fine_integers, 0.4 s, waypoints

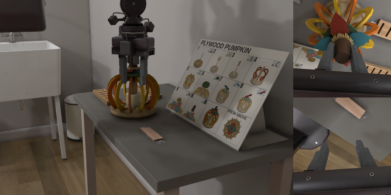R 336 -229 943, 0 0 -100, 63 -78 0, 50. L 438 7 957, 0 0 -100, -22 98 0, 28. Base. Camera -16 -1044 1146, 42 87 -28, 90 -44 0
33641,-22877,94308,29637,10420,-14,4968,43808,743,95670,3504,-31219,-65,2789,0,0,0

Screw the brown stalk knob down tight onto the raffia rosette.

33609,-22949,94328,29639,10416,7,4968,43747,640,95595,3717,-31247,-35,4216,-38,-77,-6
